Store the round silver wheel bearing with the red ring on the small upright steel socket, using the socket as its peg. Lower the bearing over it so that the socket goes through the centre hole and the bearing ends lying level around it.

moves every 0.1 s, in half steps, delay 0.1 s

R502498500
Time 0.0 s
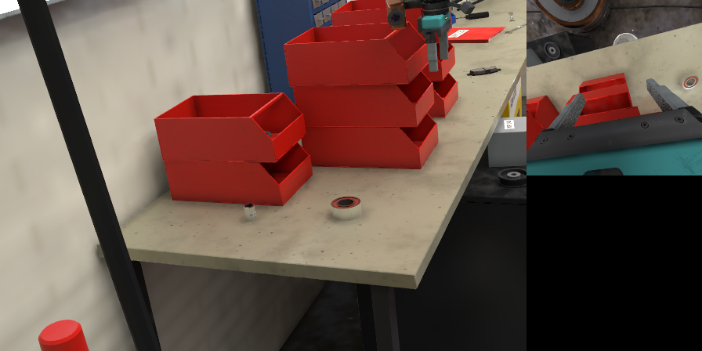C521 R598616713500600500458500409110

R498500491500500502500
R489506477501498504500
R474514455504496511500
R457524430506494520500
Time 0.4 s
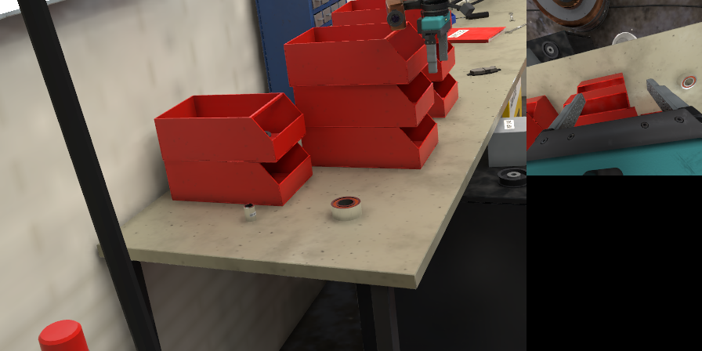C521 R596617710499600500459500409110

R443532412508492527500
R435538400509490531500
R428542398511488533500
R424546398510488535500
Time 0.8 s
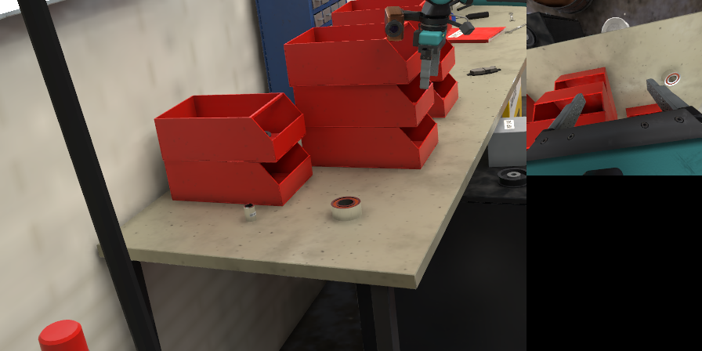C521 R586623695483598505463499407110

R418552402510490535500
R417556406508490535500
R413560416508488535500
R411566425508488535500
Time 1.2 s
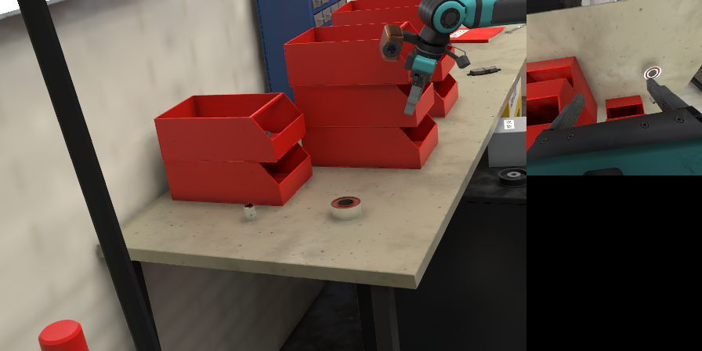C521 R571632678464593510470498405110

R407572435510488535500
R405578442510490535500
R404578444510488535500
R404578446510488535500
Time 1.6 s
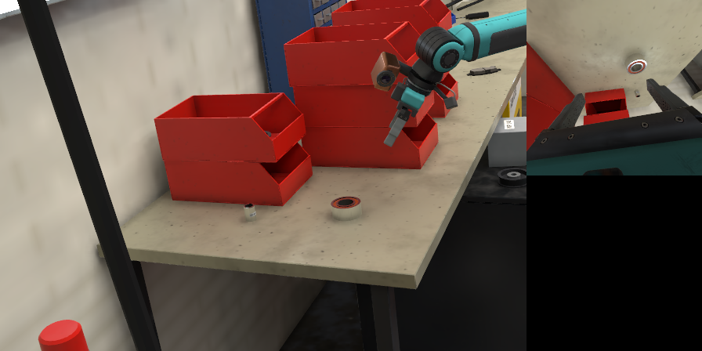C521 R555645667445583512476499403110

R407574449509490533500
R415572453506492526500
R431558461504494517500
R453542472
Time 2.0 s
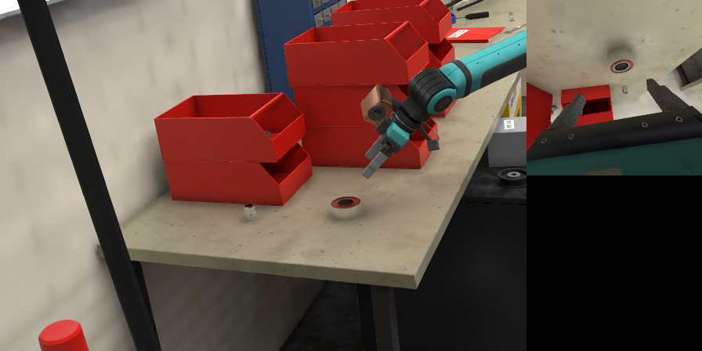C521 R539659658431571513482500402110

R473524483
R487510493
R495504497
hold
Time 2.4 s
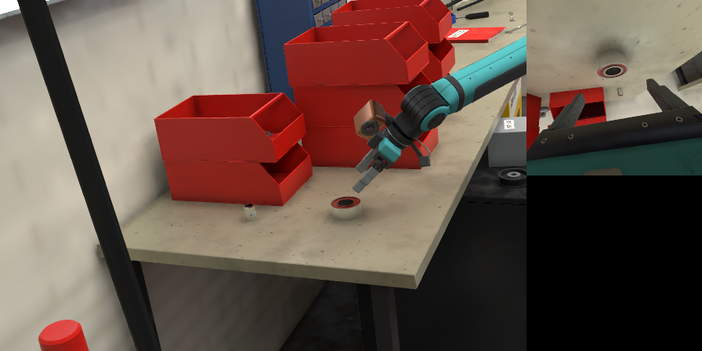C521 R533663655429570512483500401110

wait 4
R505494503
hold
hold
R504496501
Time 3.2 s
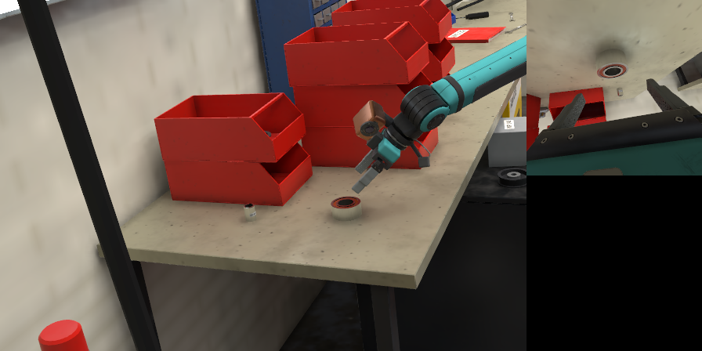C521 R533663655429570512483500401110

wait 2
R493510503500500502490
R483526504
R468550507
R459564507
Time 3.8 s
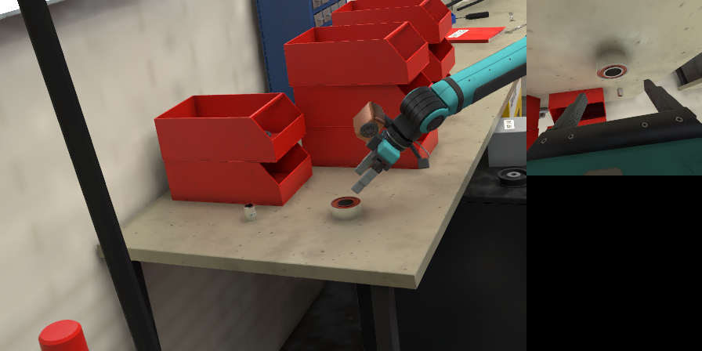C521 R532665655429569512483500401100

R459566507
R466560506
R476544507
R485530505
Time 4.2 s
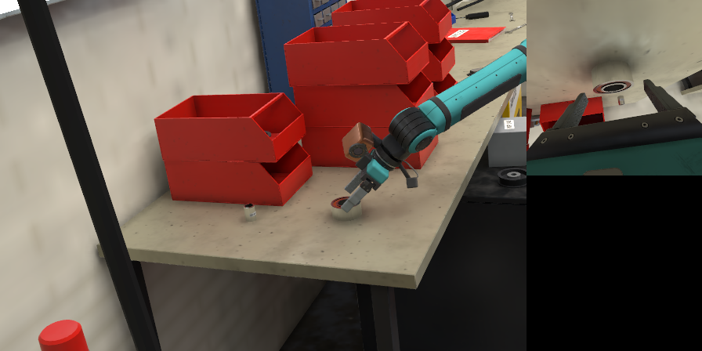C521 R525677656429569512483500401100

R491516504
R498506501
hold
R502498500
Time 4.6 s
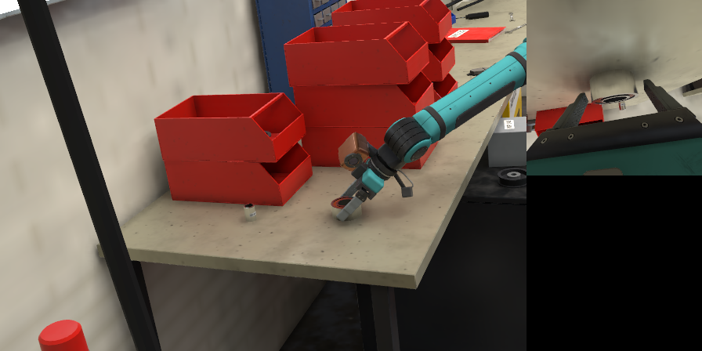C521 R522681656429569512483500401100

hold
hold
R502498500500500500460
R504496501500500500460
R504496501500500500460
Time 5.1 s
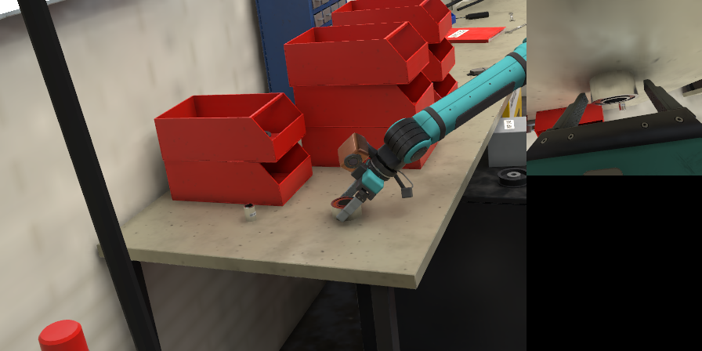C521 R522682656429569512483500401090

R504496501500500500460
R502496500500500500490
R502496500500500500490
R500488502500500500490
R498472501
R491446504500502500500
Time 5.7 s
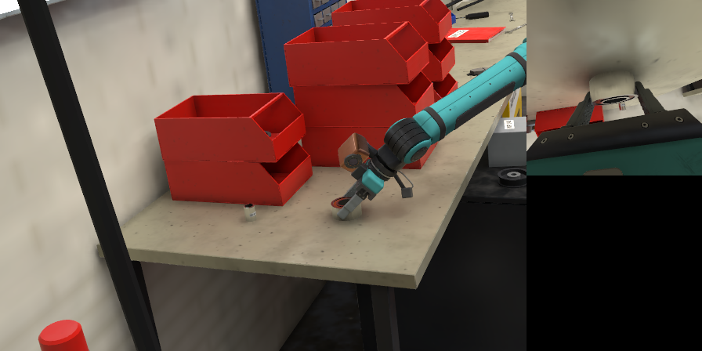C521 R522682656429569512483500401070

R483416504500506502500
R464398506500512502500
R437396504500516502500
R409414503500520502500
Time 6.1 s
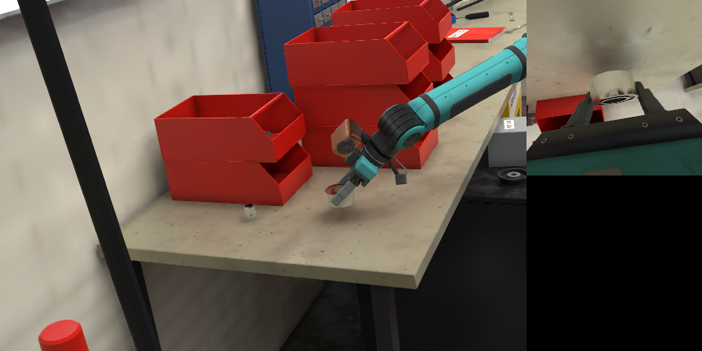C521 R519670657429569514480500402070

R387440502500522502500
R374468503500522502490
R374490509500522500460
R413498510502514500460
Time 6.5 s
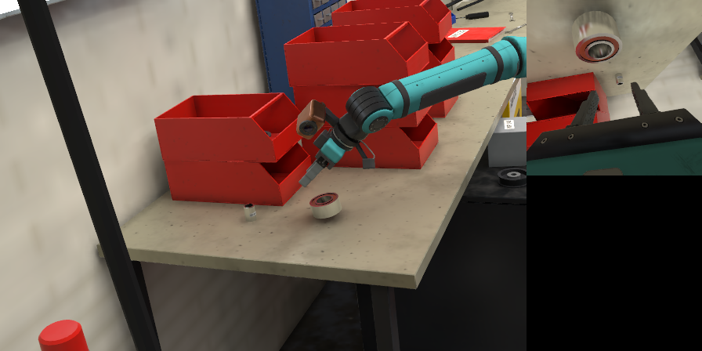C521 R501659657432570523468499405057

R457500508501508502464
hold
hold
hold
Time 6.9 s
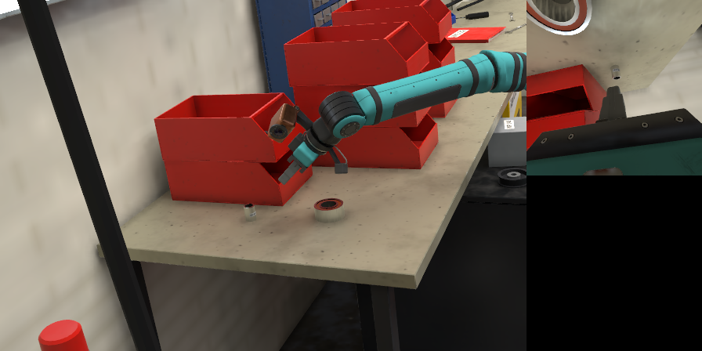C521 R490659658433569527462500408000

R515500499500500500540
R533500498500498500540
R559502494500498500540
R578508490500496500540
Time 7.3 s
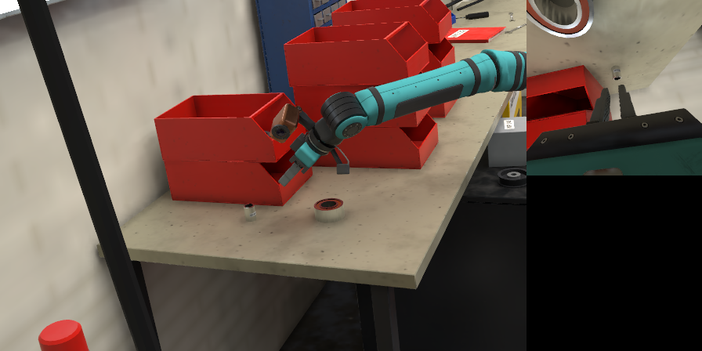C521 R491659658433569527462500408028

R597514488500496500540
R608516487500494500540
R606516486500494498524
R595512490
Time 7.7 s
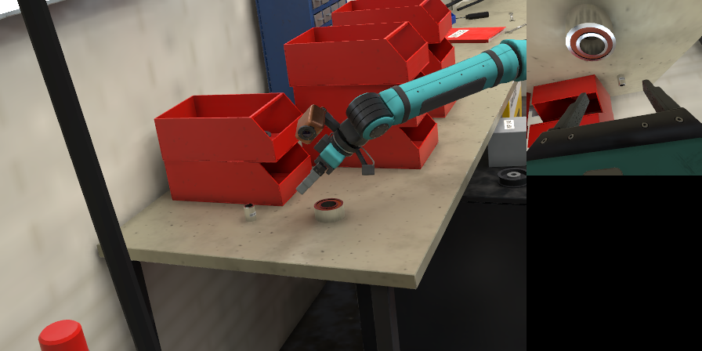C521 R506662656432569526464500407106

R572510492
R550506496
R530502497
hold
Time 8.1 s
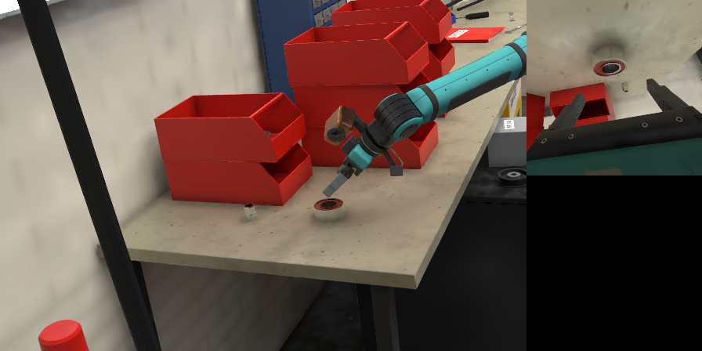C521 R520664654432569525466500406110

R508496500
hold
R504496501
hold
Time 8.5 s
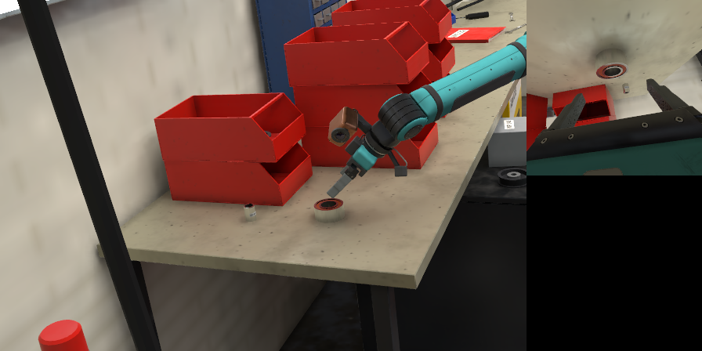C521 R522664654433570525466500406110

hold
R495510505500500502490
R488524507
R476546513
R468560515
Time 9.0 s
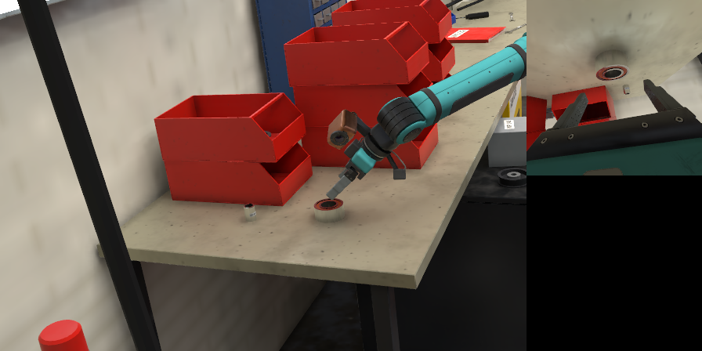C521 R520667655432569525466500406100

R468564515
R471558511498498500500
R482540508
R488528507
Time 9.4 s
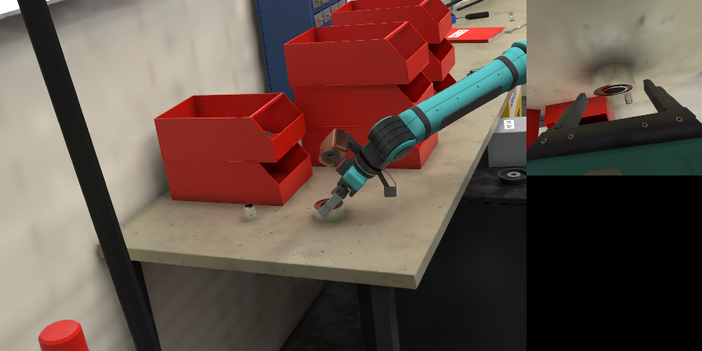C521 R514678657432569524466500406100

R493516504
R497508503
hold
hold
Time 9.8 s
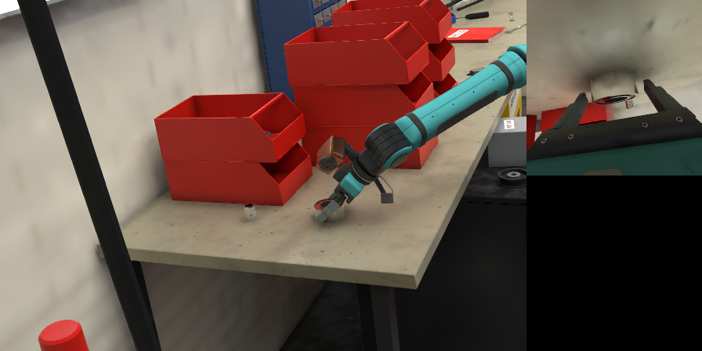C521 R513681658432570524467499406100

hold
R502496500500500500460
R502496500500500500460
R502496500500500500460
R504496501500500500460
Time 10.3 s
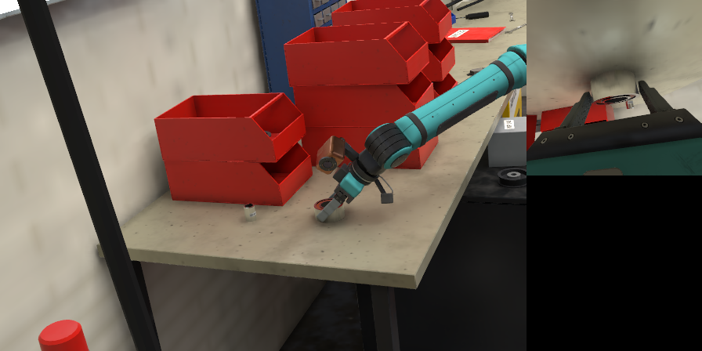C521 R513681658432570524467499406073

R502494500500500500490
R500482502500500500490
R498466501500502500490
R493440503
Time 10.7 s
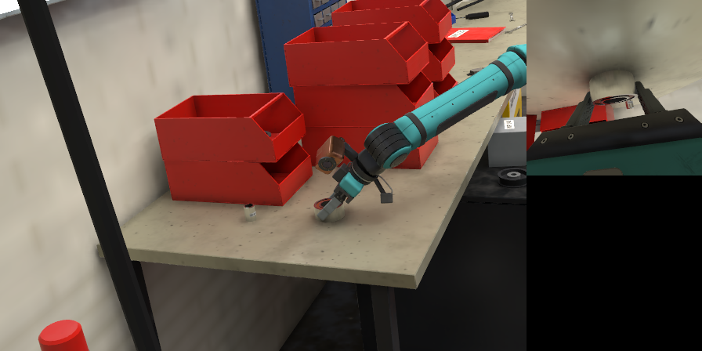C521 R512681658432570524467500406070

R487418503500504502500
R470400503500506502500
R450398502501510502500
R424416498501510502500
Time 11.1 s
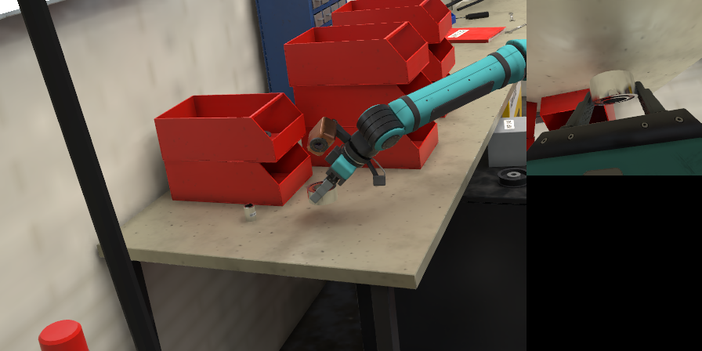C521 R509668658433570525464499407070

R404444498501512502500
R390468505500512502500
R385484516500512502500
R386490530500510502500
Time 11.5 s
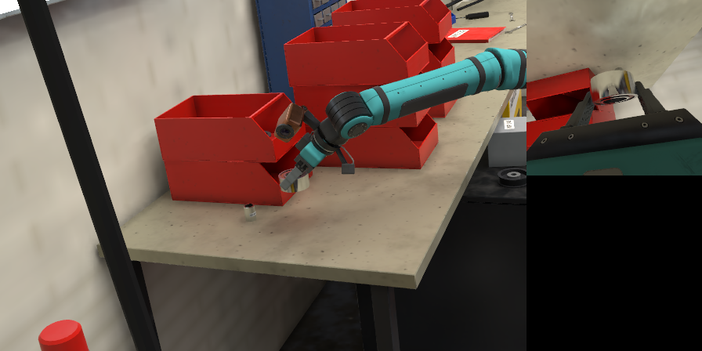C521 R491659658435570530457500410070

R391494542501510502500
R401496546501510502500
R414500543
R436504534500504502500
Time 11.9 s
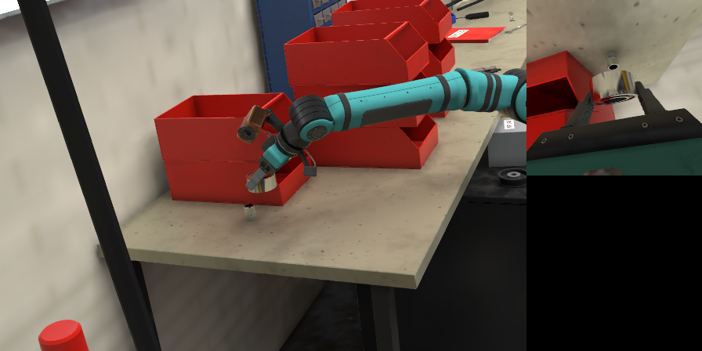C521 R472659665437570534452500412070

R460508521
R481508510
R495506505
R501504502
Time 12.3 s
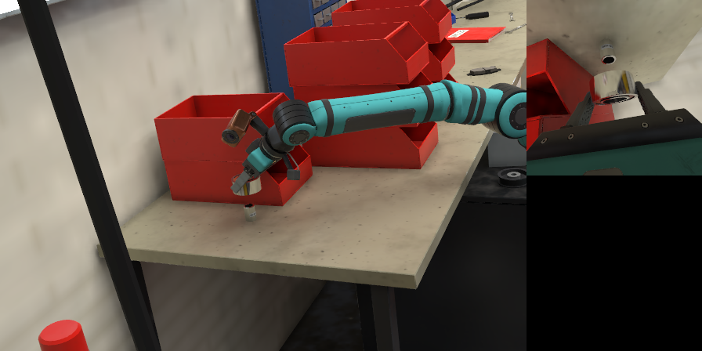C521 R464661668437569535451499413070

hold
hold
hold
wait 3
R502506500
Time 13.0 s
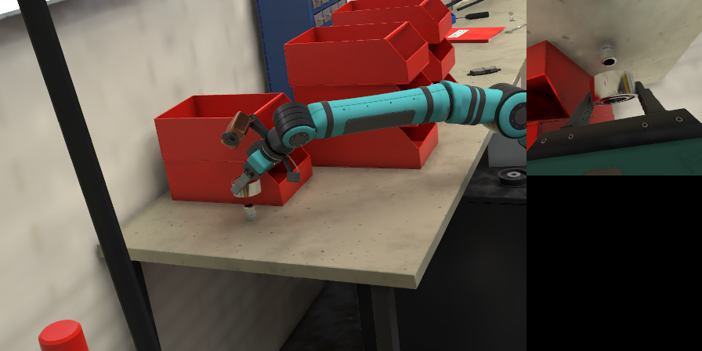C521 R464662669437569535451499413070

R500520498
R500536498502500500500
R502540499
R504538501
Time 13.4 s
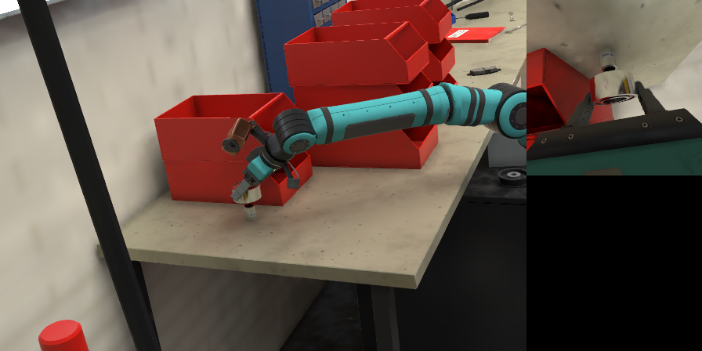C521 R464667668437569535451500413070

R504534501
R504530501
R504530501
R504528501
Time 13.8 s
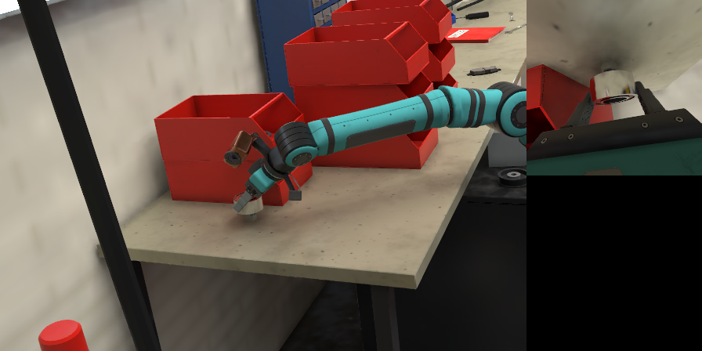C521 R464675668437569536451500413070

R504528501
R504524501
R504520501
R504510501
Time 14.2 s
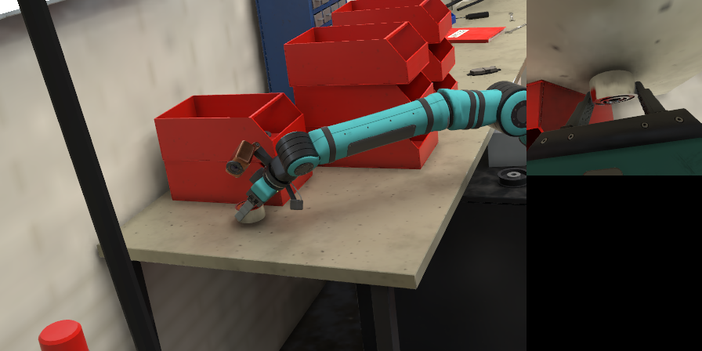C521 R464680668437569536451500413070

R502502500
R504498501
hold
hold
R502494500
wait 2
R504494501
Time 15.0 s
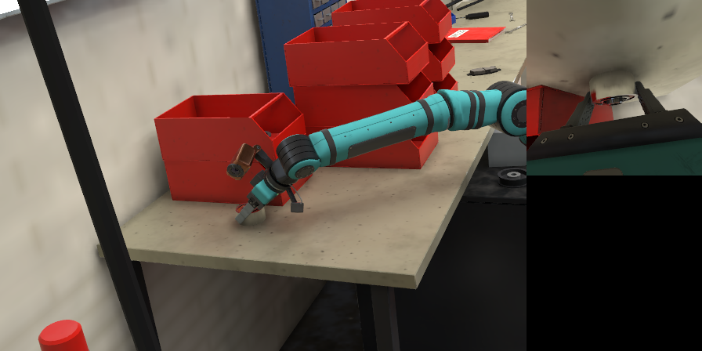C521 R464681668437569535451500413070

hold
hold
hold
hold
R504494501500500500522
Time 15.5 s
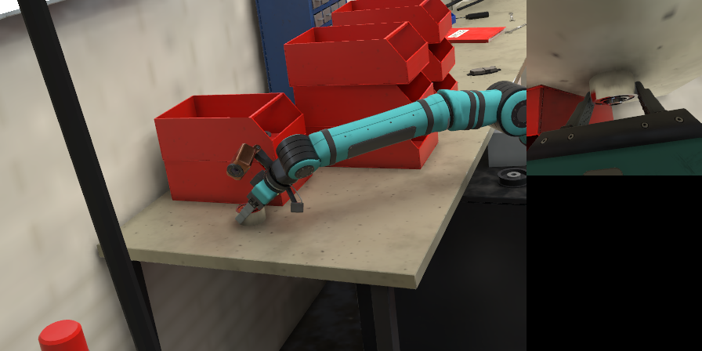C521 R464681668437569535451500413070

R502496500
hold
hold
hold
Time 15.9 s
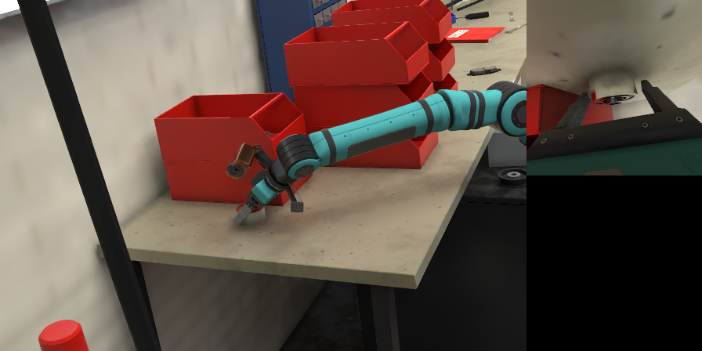C521 R464681668437569535451500413092

R506490499
R511480496
R518460492
R528438486
